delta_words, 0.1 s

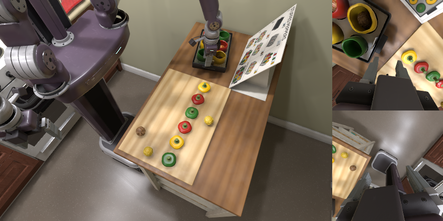R -417 530 217, 0 100 -1, -97 0 -26, 94. L 168 722 709, 0 100 0, 2 0 -100, 46. Base. Camera 846, -5 86 50, 100 6 0

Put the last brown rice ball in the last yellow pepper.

R right 0 tipaway 0 L left 39 up 3 near 41 tipaway 0 open 8 B500500500
